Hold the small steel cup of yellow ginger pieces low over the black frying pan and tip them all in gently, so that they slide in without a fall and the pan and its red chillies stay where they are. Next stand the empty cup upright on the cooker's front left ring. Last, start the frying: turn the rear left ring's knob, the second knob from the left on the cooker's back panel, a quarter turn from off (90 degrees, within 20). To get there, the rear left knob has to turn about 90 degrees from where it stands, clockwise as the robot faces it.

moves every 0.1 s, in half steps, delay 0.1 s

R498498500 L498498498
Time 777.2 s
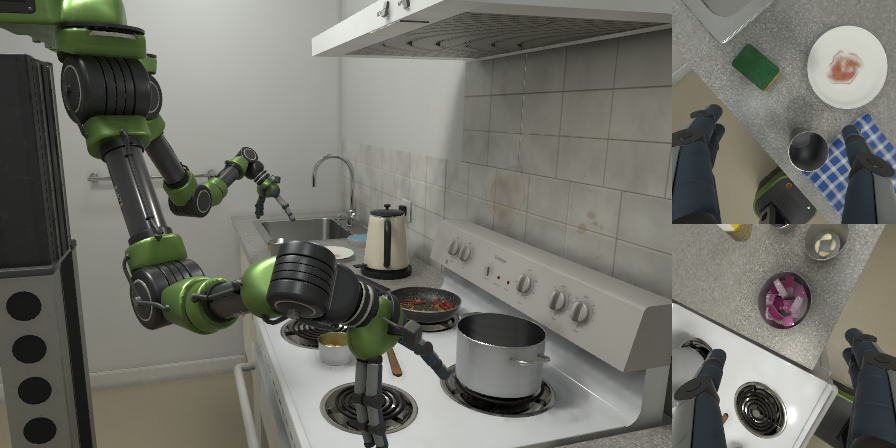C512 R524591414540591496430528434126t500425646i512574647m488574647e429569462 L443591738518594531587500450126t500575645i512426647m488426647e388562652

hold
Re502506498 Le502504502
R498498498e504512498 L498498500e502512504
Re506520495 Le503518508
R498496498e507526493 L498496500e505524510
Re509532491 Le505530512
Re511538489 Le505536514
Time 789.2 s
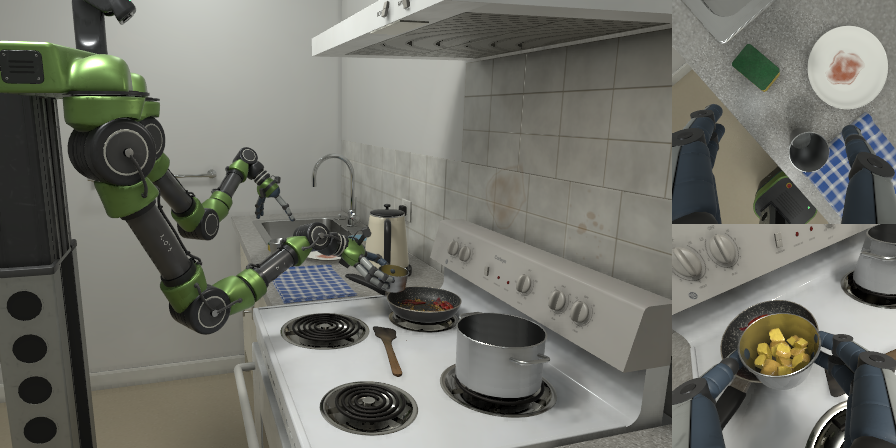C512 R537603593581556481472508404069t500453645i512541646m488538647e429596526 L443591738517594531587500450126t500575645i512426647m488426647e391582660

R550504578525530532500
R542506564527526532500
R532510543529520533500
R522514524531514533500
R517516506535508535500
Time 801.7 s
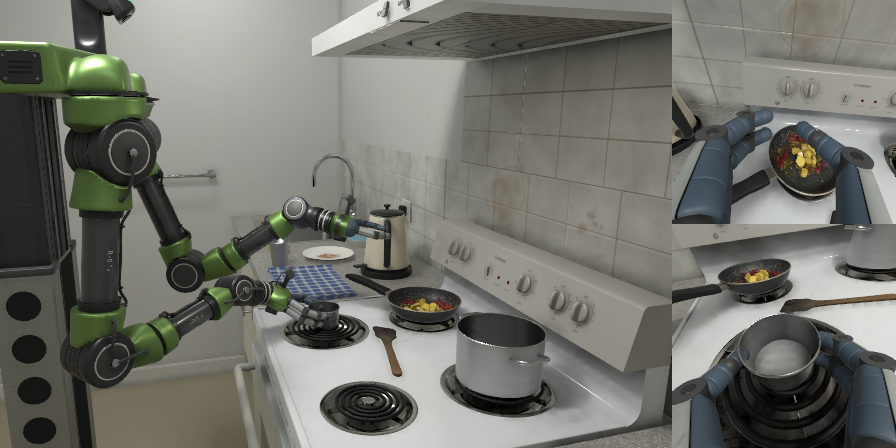C512 R489622571591540506507501400069t500453645i512541646m488538646e388606481 L531577604593525527528500404024t500521645i512480646m488480646e398602601

hold
hold
hold
hold
hold
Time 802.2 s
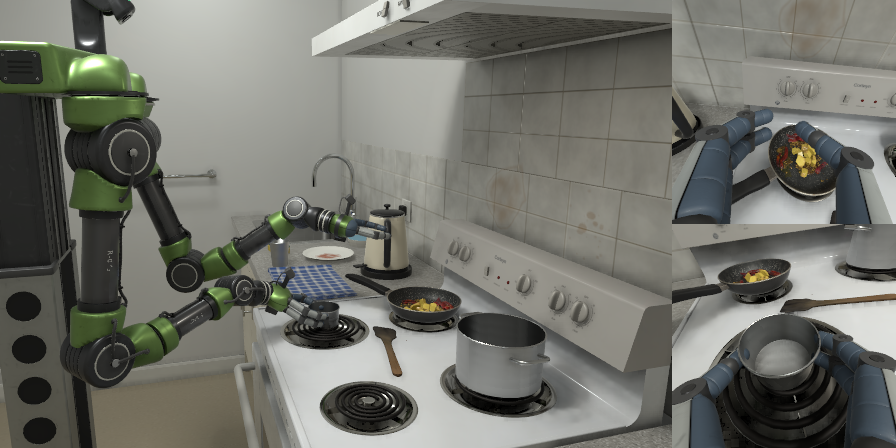C512 R489622571591540506507501400069t500453645i512541646m488538646e388606481 L531577604593525527528500404024t500521645i512480646m488480646e398602601

hold
hold
hold
hold
hold
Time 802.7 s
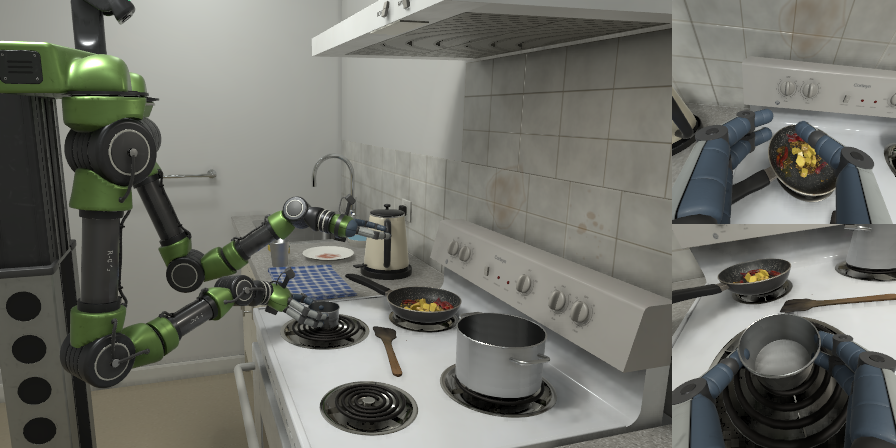C512 R489622571591540506507501400069t500453645i512541646m488538646e388606481 L531577604593525527528500404024t500521645i512480646m488480646e398602601

hold
hold
hold
hold
hold
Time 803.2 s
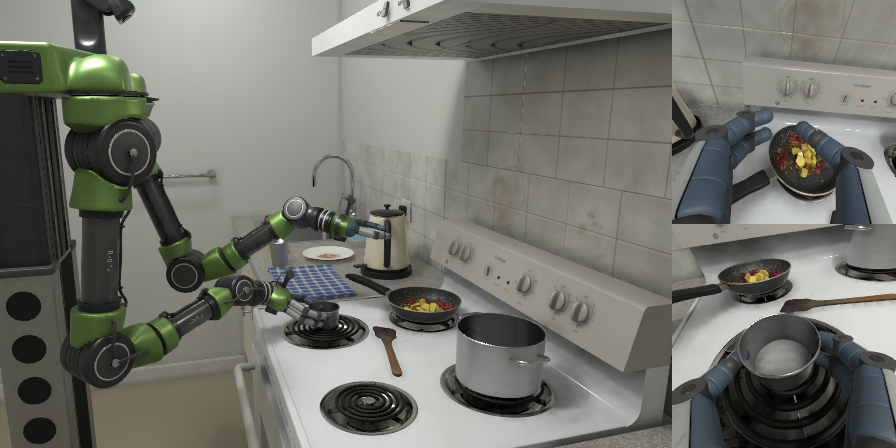C512 R489622571591540506507501400069t500453645i512541646m488538646e388606481 L531577604593525527528500404024t500521645i512480646m488480646e398602601

hold
hold
hold
hold
hold
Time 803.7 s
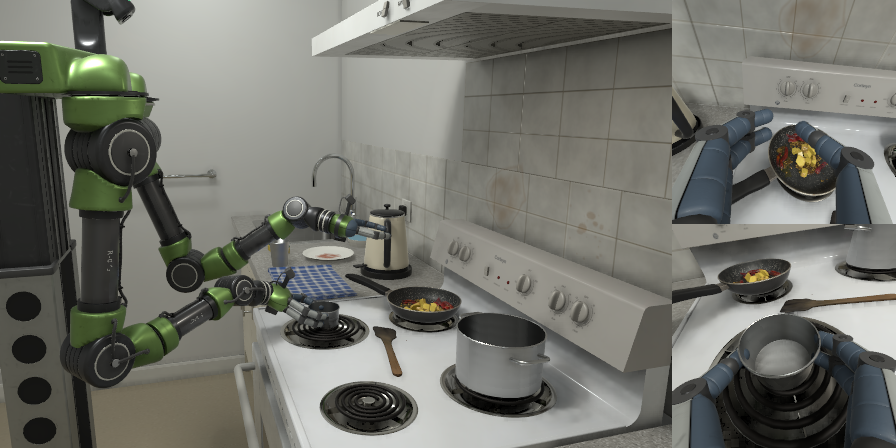C512 R489622571591540506507501400069t500453645i512541646m488538646e388606481 L531577604593525527528500404024t500521645i512480646m488480646e398602601

hold
hold
hold
hold
hold
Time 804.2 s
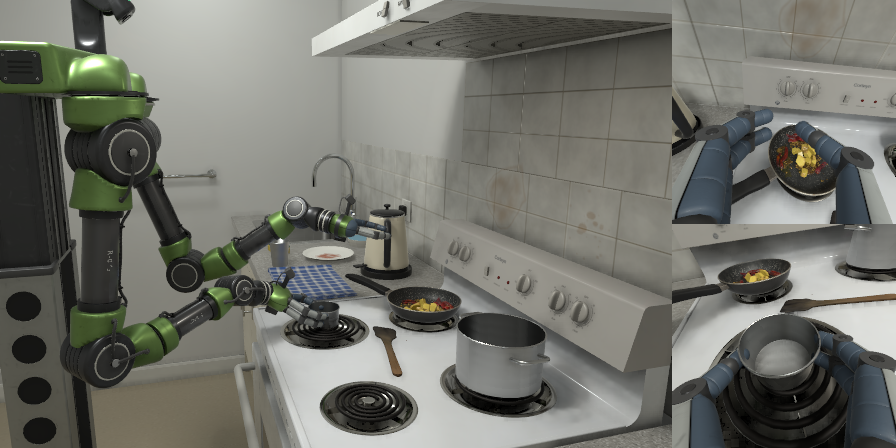C512 R489622571591540506507501400069t500453645i512541646m488538646e388606481 L531577604593525527528500404024t500521645i512480646m488480646e398602601

Rt500522498i500483498m500482497
Rt500510500i500492500m500492499
Rt500499500i500501500m500501500
Rt500498500i500502500m500502500
Rt500497500i500503500m500503500
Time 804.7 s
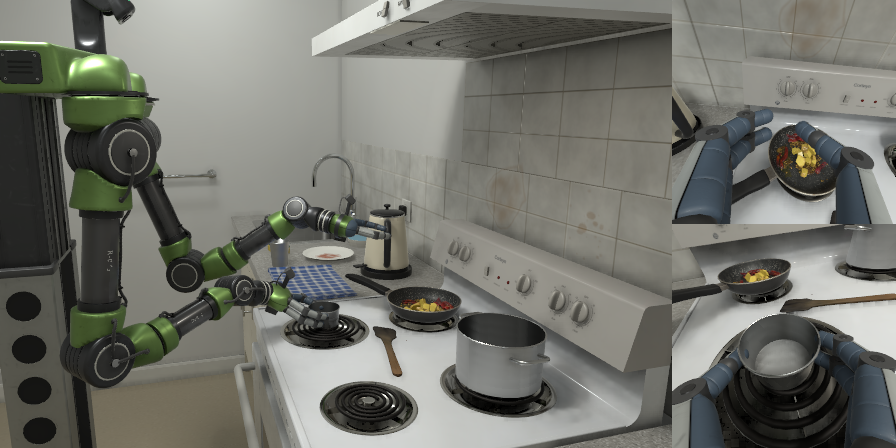C512 R489622571591541506507501400073t500451645i512542647m488539646e388606481 L531577604593525527528500404024t500521645i512480646m488480646e398602601

Rt500497500i500504500m500503500
Rt500491500i500511500m500514500
Rt500492500i500511500m500514500
Rt500497500
Rm500505500
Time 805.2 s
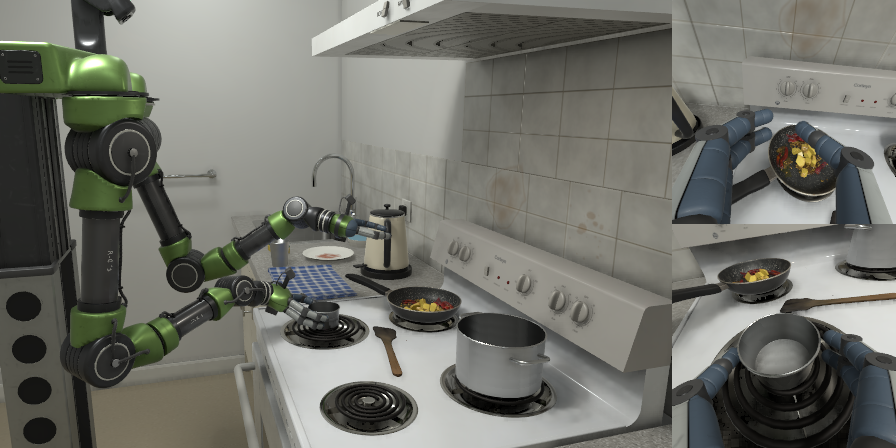C512 R489622571591541506507501400093t500443645i512553647m488553646e388606481 L531577604593525527528500404024t500521645i512480646m488480646e398602601

hold
L506500497
R498496500 L516502496
R498492500 L537506492
R496486500 L561510488
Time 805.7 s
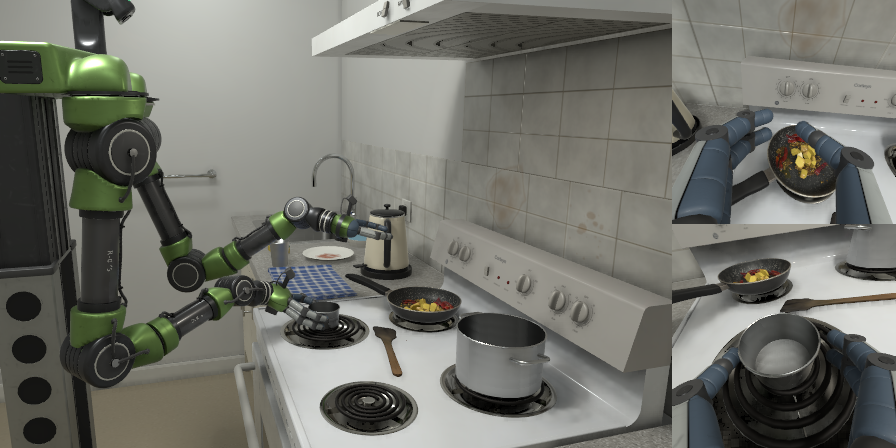C512 R489621571591541506507501400093t500444645i512554647m488555646e388606481 L533578603593525527528500404024t500521645i512480646m488480646e399602601

R492472499 L589516482
R486456499 L610520477
R481438494 L624522474
R477424488500498500500 L630522472
R481418472 L628522476
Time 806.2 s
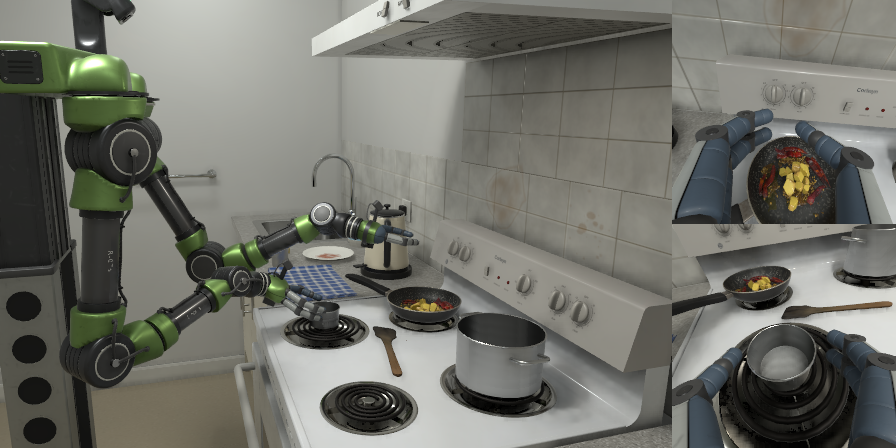C512 R487613571591541507507501400093t500444645i512554647m488555646e388606480 L555582599593525527528500404024t500521645i512480646m488480646e415594600

R489422453500496498500 L623522480
R505436427500496498500 L611520489
R521450406498494496500 L598518497
R532464396500494496500 L579516505
R535472398500494496500 L561514510
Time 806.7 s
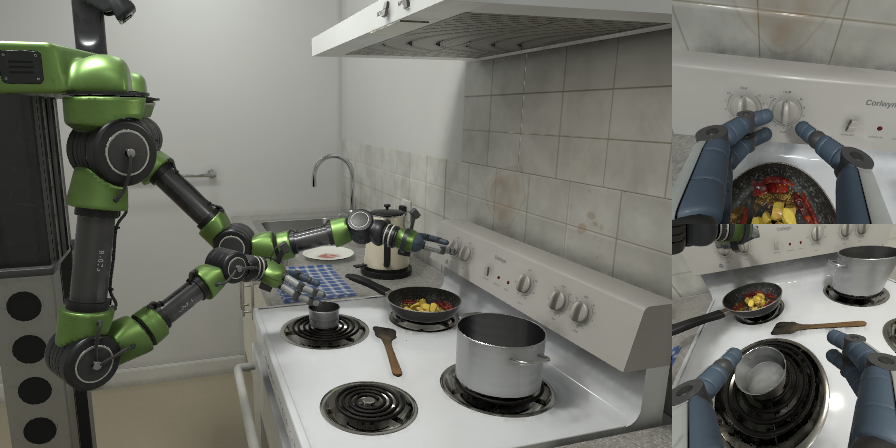C512 R489601557591540509510500401093t500444645i512554647m488555646e380604476 L577586597593525527528500404024t500521645i512480646m488480646e433580599

R528480417500494496500 L543510512
R520484440 L531506511
R511490463 L519504508
L513502505
hold
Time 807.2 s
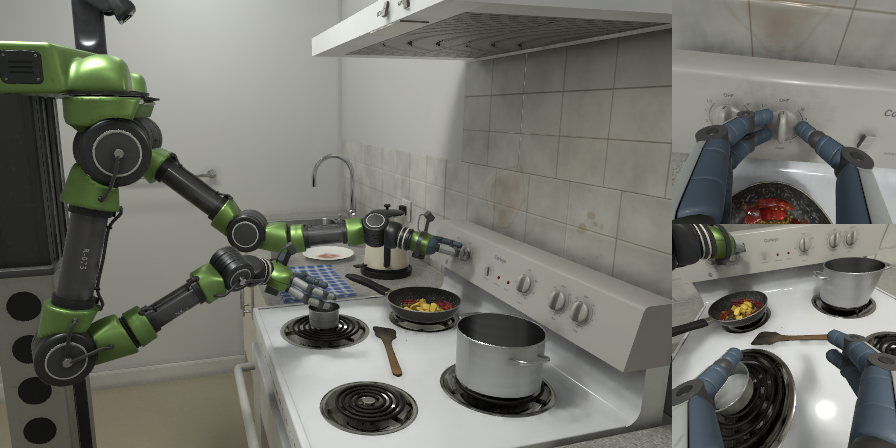C512 R493598545591539512513500401093t500444645i512555647m488555646e373603479 L583588599593525527528500404024t500521645i512480646m488480646e440573600

hold
hold
hold
L500498502500500498500
hold
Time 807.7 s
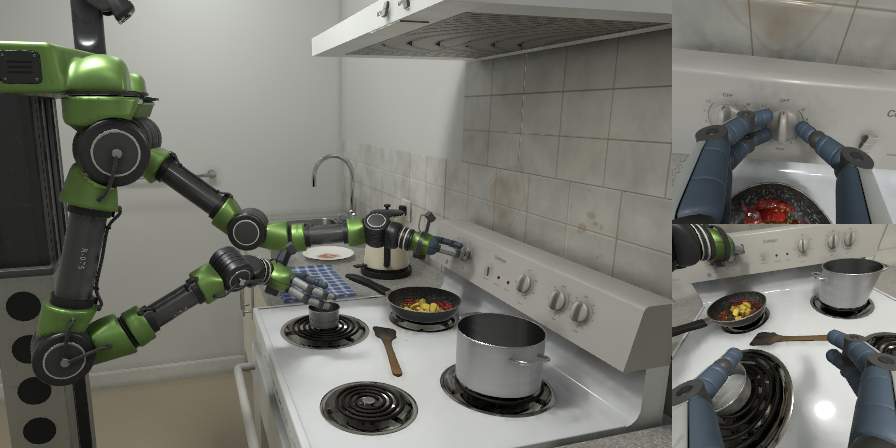C512 R493598545592538512513500401093t500444645i512554647m488555646e373603479 L584588599593526527528500404024t500521645i512480646m488480646e440573600

R500500500 Lm500499501
L500498500
R500500502 Lm500499502
hold
hold
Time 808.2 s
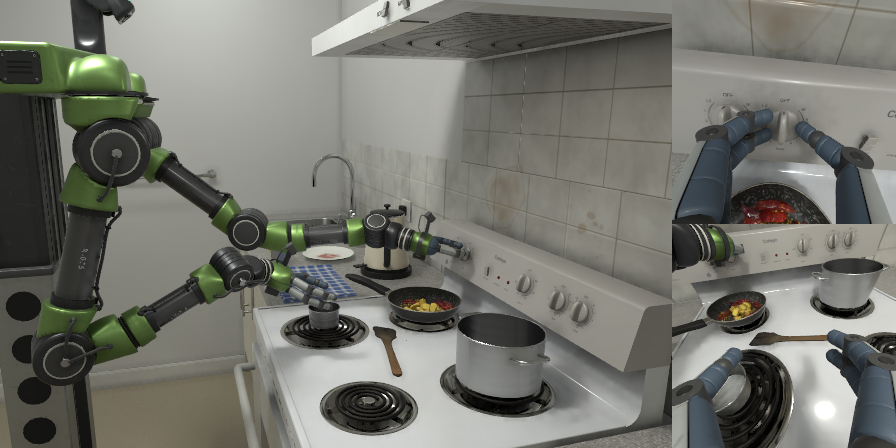C512 R493598545592538512513500401093t500444645i512554647m488555646e373603479 L583588599593525527528500404024t500521645i512480646m488480646e440573600

hold
Lm500498501
hold
Li500501500m500500501
Lt500496500i500505500m500504500
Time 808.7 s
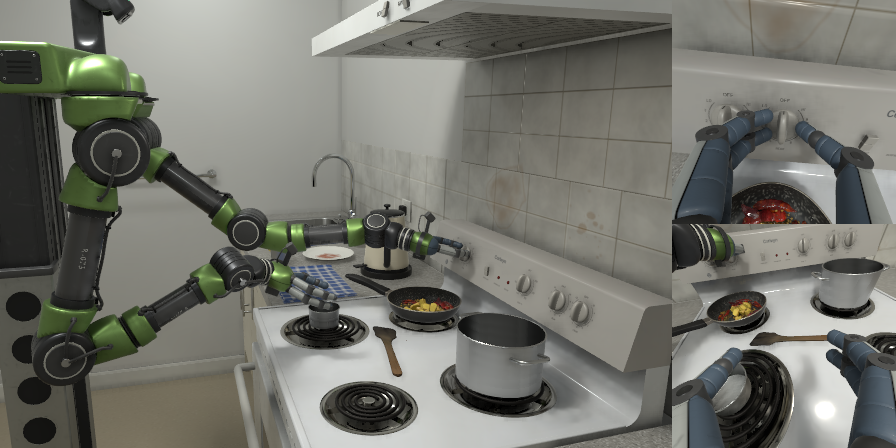C512 R493598545592538512513500401093t500444645i512555647m488555646e373603479 L583588599593525527528500404024t500521645i512480646m488480646e440573600

L502498502m500505500
Lt500496500i500500501
Lt500501500i500499500m500504500
Lm500504501
Lt500501500
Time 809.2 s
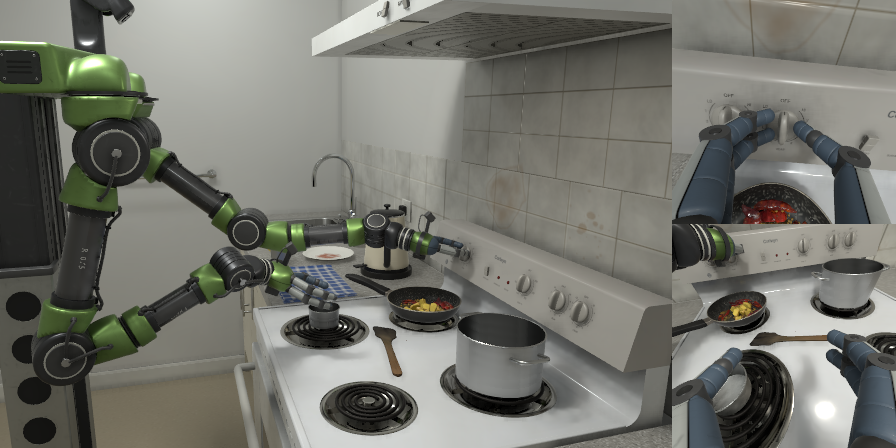C512 R493598545592538512513500401093t500444645i512555647m488555646e373603479 L583588599593525528528500404020t500520645i512481647m488483646e440573600

Lm500504501
Lm500505500
Lm500505500
Lm500505500
Lm500505500
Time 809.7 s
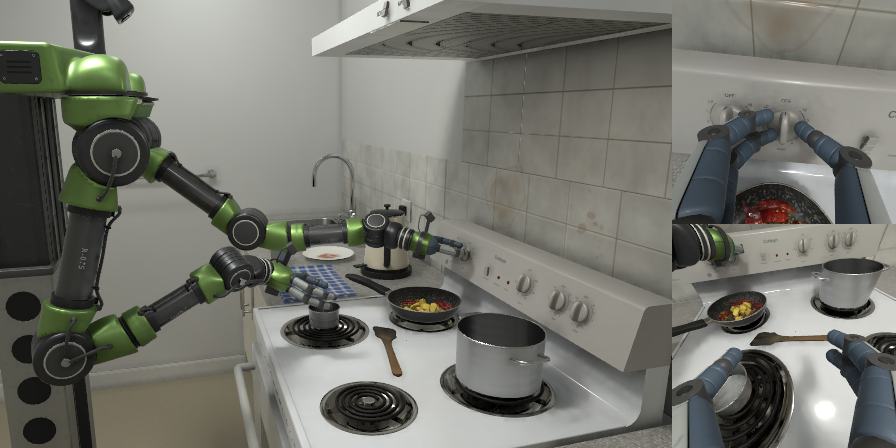C512 R493598545592538512513500401093t500444645i512554647m488555646e373603479 L583588599593525528528500404019t500520646i512481647m488487646e440573600

hold
Li500501500m500499501
Lt500490497i500508498m500506498
Lt500482493i500514495m500512495
Lt500477489i500518493m500517493
